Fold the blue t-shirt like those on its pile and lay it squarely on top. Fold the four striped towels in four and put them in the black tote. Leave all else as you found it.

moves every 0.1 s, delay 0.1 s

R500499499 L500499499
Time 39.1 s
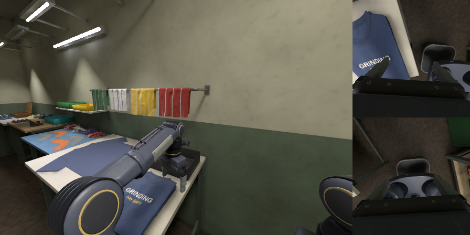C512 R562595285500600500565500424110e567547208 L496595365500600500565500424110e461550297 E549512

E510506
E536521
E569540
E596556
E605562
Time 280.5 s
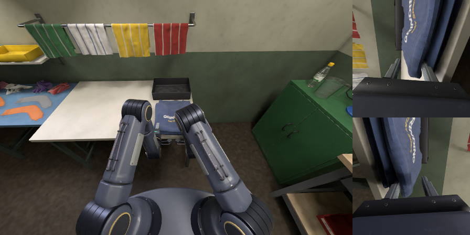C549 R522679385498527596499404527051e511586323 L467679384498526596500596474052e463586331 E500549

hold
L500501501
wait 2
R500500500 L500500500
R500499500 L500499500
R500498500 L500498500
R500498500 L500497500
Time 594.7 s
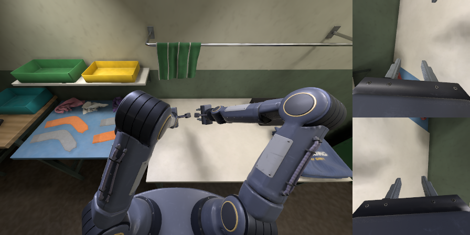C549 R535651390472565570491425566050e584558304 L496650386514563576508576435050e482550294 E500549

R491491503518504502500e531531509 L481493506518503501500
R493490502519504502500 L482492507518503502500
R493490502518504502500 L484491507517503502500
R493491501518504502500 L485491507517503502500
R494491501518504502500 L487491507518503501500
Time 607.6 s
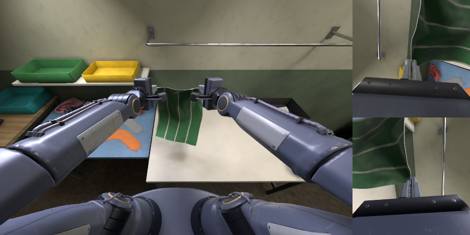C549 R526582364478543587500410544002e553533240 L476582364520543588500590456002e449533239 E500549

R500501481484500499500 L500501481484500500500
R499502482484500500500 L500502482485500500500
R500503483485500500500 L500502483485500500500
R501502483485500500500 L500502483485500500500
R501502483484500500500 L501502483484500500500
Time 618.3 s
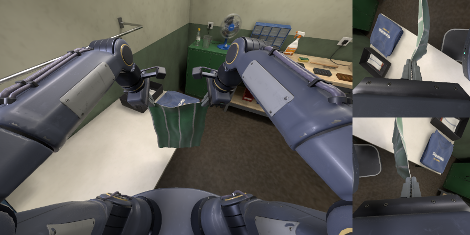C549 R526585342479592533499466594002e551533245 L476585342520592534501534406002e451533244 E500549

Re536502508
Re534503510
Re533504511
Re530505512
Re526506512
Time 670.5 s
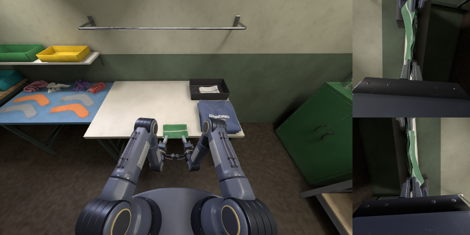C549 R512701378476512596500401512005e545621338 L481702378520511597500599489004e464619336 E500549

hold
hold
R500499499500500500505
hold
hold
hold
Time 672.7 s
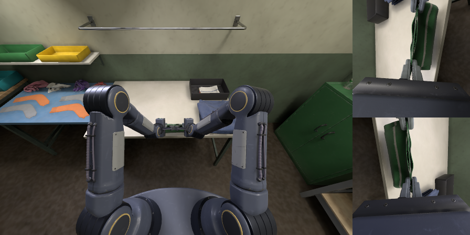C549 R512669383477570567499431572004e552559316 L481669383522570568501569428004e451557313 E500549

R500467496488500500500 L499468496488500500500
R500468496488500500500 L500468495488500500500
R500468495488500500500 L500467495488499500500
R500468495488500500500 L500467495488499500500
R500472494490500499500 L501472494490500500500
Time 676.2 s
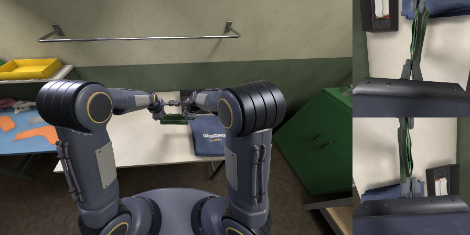C549 R512643380477588541498458591004e534544294 L481642380522588542502542409004e453543295 E500549

B566489487
L500498497 B567489487
B565489488
B561489488
B556490489
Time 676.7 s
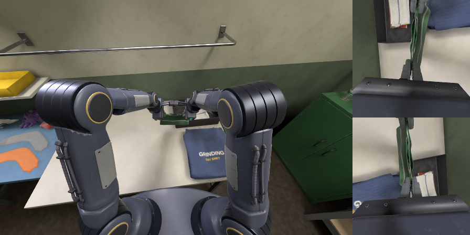C549 R512643379477588541498458591004e534544293 L481643379522588541502542409004e453543294 E500549

B551491490
B544493491
B538494493
B532495494
B524496495
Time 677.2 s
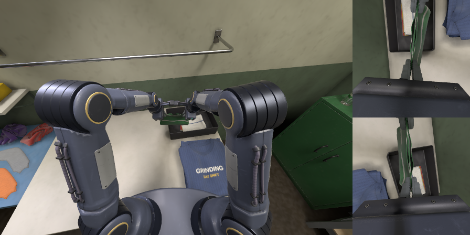C549 R512643379477588541498458591004e534543293 L481643379522588542502542409004e453542293 E500549

B516497497
B508498499
hold
hold
hold
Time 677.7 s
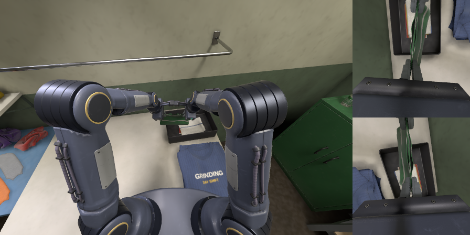C549 R512643380477588541498458591004e534543293 L481642379522588542502542409004e453542294 E500549

hold
hold
hold
hold
hold
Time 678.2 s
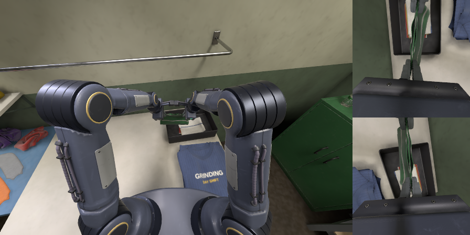C549 R512643380477588541498458591004e534544293 L481643379522588542502542409004e453543294 E500549

hold
hold
hold
hold
R507499501500499500500 L507499500500499500500
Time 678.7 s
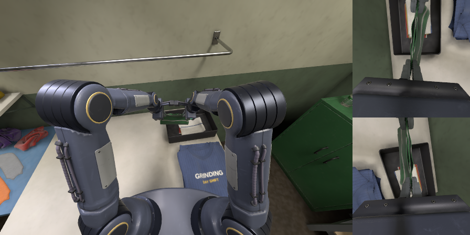C549 R512643380477588541498458591004e534544293 L481643379522588542502542409004e453543294 E500549

R514499504501498500500 L514499502501498500500
R521499507502498500500 L522500505502498501500
R525500509502497501500 L526500506502498501500
R526500511502497501500 L526500507502497500500
R526500513502497500500 L526500509502496500500
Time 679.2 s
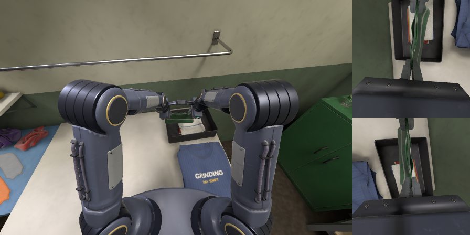C549 R523643384474587542494455589004e543544297 L492643382519587545506545411004e463544295 E500549

R524501514502496500500 L525501510502496500500
R523501515502496500500 L524501511502496500500
R522501517503496500500 L522502513503496500500
R519502519503496500500e512511515 L520502514503496500500
R516504521503496501500e510513517 L517503516503496500500
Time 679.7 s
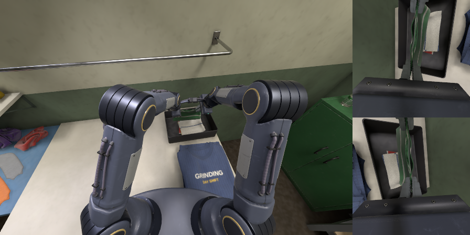C549 R535644394471585544488452587004e552549304 L505644389515585550512548413004e477550298 E500549

R513504523503496501500 L514504518504497500500
R509506524504498500500 L510506521504498500500
R506507526504500500500 L506507523503499500500
R503508526503500501500 L503508526503500501500
R502509526503500501500 L502509526504500501500
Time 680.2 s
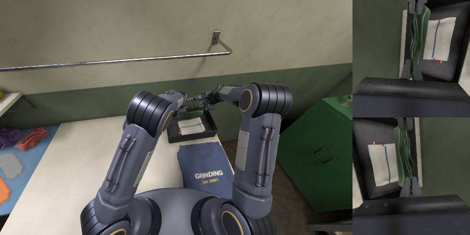C549 R540648408468582547485447583004e556558314 L510648402513583555515553417004e484559304 E500549

R502511524504500500500 L501511525504500500500
R501513522504500500500 L500513524503500500500
R500517517 L500517519503500500500e506523516
R500521511 L500521511
R500524501500500500500 L500524501499500500500
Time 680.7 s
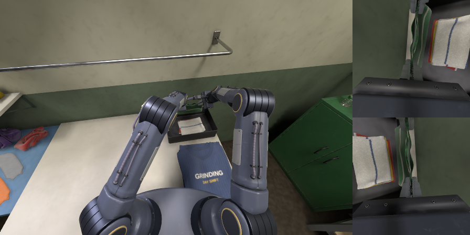C549 R541657418468580550485443581004e557568322 L511657413512580559514557419004e487570312 E500549

R501526493497500499500 L501526493496500499500
R501526487494500499500e494511508 L502527487494500498500
R502526484492500499500 L501526484493500498500
R502524480491500498500 L502524480491500498500
R503522477490500498500 L503522477490500498500
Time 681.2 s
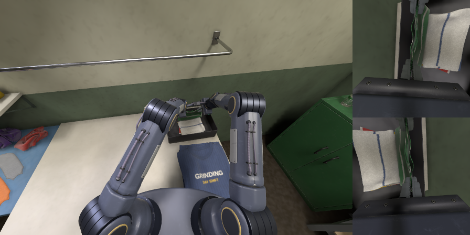C549 R542672412470586541484453587004e556573326 L512672407514586549516547413004e486575316 E500549

R504519476490500498500 L503520475489500498500
R504518476490500498500 L503518476489500498500
R503516477490500498500 L503515478490500499500
R502513480491500498500 L503512481492500499500
R502509484493500499500 L502509484494500499500
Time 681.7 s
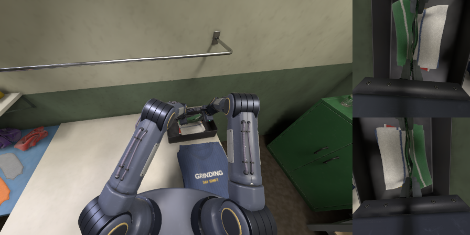C549 R544682400473593525483470594004e553575327 L514681395517593533517530406004e484576318 E500549

R502505489496500499500 L501506488495500499500
R501502494498500499500 L500503493
hold
R499499499
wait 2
R499499499
hold
R498499499 L499499499
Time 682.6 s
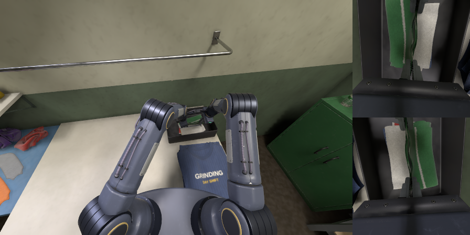C549 R545683398473594521483474595004e553575327 L514683392517594529517526405004e484577319 E500549

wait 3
L499499499
hold
R500500497 L499500497
R501501494 L500501495
R501502493499500500500 L501502494500501499500
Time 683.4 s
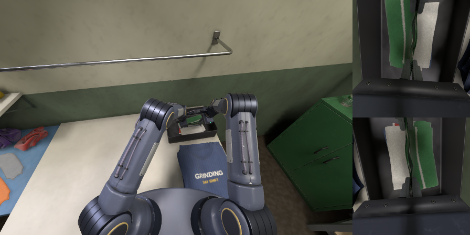C549 R545684397474594521483474595004e553575327 L514684391517594529517526405004e484576319 E500549

R501502493 L501502494
R500502493 L500502494
R500502494 L500502494
R501501496 L500501495
hold
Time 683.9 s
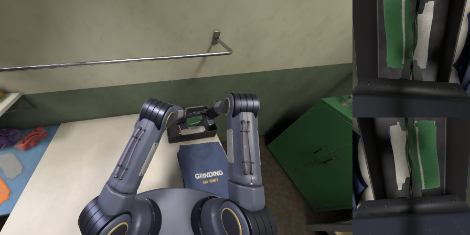C549 R545685394473594521483474595004e554574327 L515685389518594529517526405004e484576318 E500549

hold
R499499499
hold
R499499499500499500525 L499499499500500500526
hold
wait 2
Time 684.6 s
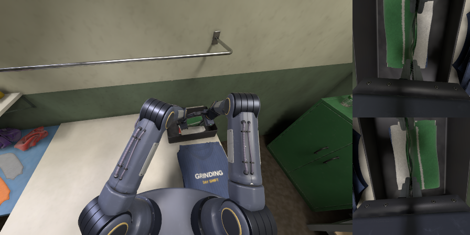C549 R545685394473594520482475595017e554574327 L515685389518594529517526405008e484576318 E500549

hold
hold
hold
hold
hold
R500494497501501500510 L500494497501500500509
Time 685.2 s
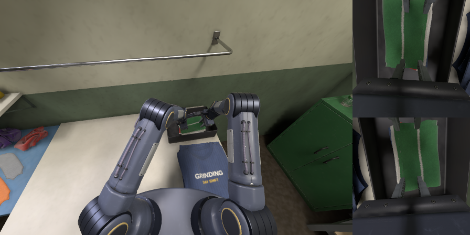C549 R545685394473594520482475595029e554574327 L515685389518594529517526405030e484576318 E500549

R500487494502501500520e498490494 L501487495501499500520e505492492
R500480493503500500500e499485490 L501480493502499500500
R500477493504500500500e502482488 L501477493504500501500
R500475494505500501500e505481486 L500475494505500501500
R500474494506500501500 L500474495506500501500
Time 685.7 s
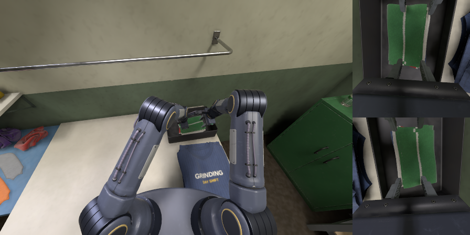C549 R545677392473593525483470594049e555565320 L516677386517593533517530406050e486568311 E500549

R500474494507500501500 L500474494507500501500
R499474494507500502500 L499474494508500502500
R496474494508500502500 L495475494509500502500
R492476494509500501500 L492476493509500502500
R488477493509500501500 L488478492509500502500
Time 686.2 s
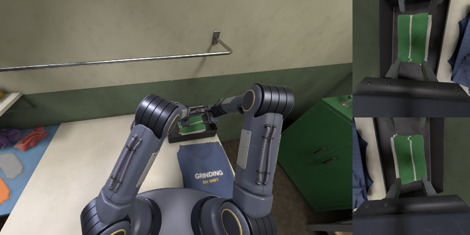C549 R545663389470588538485456589049e561555310 L514663384515588546516544411050e487558300 E500549

R485479492508500502500 L486480492508500501500
R485483493508500502500 L485483493507500501500
R487486494506500501500 L486486494506500501500
R490490495504500500500 L490490496505500501500
R491493496503500501500 L493493497503500501500
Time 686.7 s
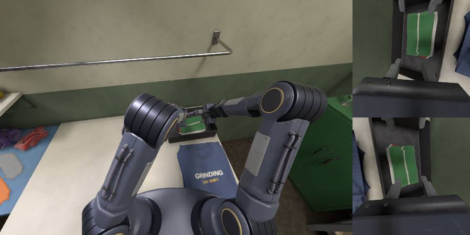C549 R538654386469581550486444582049e565549303 L508654381513581557515556418050e486551292 E500549

R496496497 L496497497
R499498499501500500500 L498498498
L499499499
hold
hold
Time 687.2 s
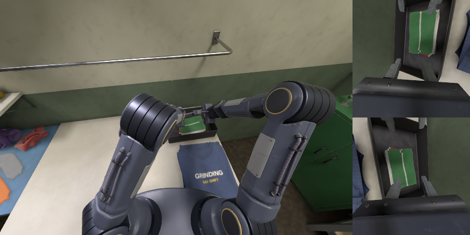C549 R537653385468580552486442581049e566549302 L507653380512580559514557419050e486551291 E500549

B495500500
B487500500
B478500500
B469500500
B461500500
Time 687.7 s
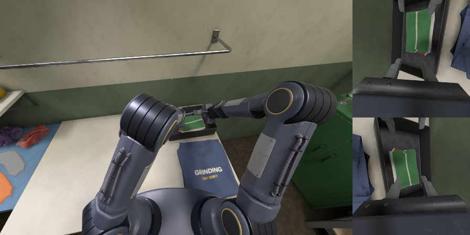C549 R537653385468580551486442581049e566549301 L507653379512580558514557419050e486550290 E500549

B453500500
B447500500
B440500500
B436500500
B433500501
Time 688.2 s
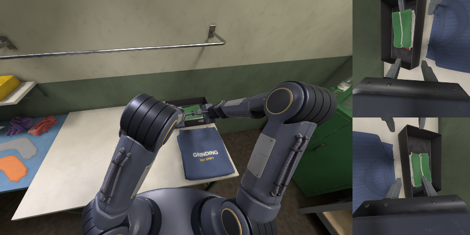C549 R537653385468580551486442581049e566549301 L507653380512580559514557419050e486550291 E500549

B431500501
R499499499 B430500500
B430500500
B433500500
B435500500
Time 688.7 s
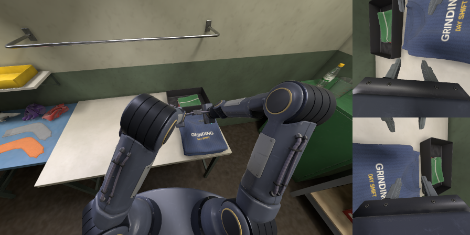C549 R537653385468580551486443581049e566549302 L506653380512580558514557419050e486551291 E500549

B441500500
B445500500
B452500500
B458500500
B466500500
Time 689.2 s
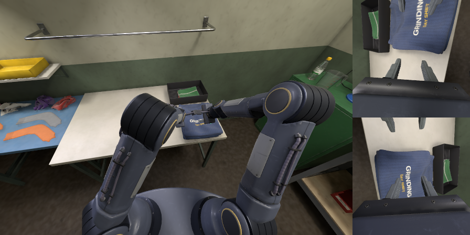C549 R537653386468580551486442581049e566549303 L507653381512580559514557419050e486551292 E500549

B476500500
B485500500
hold
hold
hold
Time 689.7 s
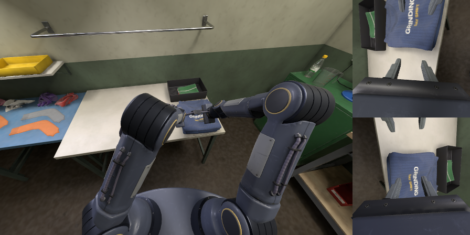C549 R537653386468580551486442581049e566549302 L507653380512580559514557419050e486551292 E500549

hold
hold
hold
hold
hold
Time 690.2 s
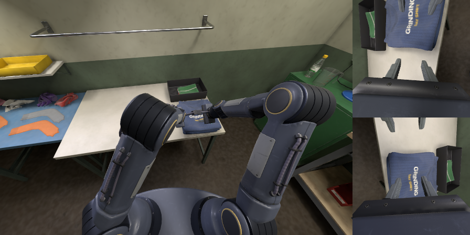C549 R537653385468580551486442581049e566549302 L507653380512580559514557419050e486551291 E500549

hold
hold
hold
hold
hold
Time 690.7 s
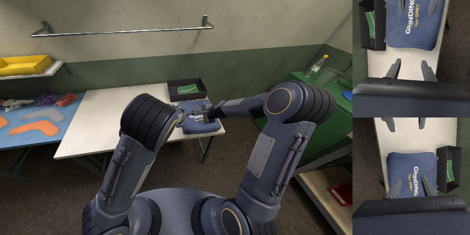C549 R537653385468580551486442581049e566549302 L507653380512580559514557419050e486551291 E500549

done
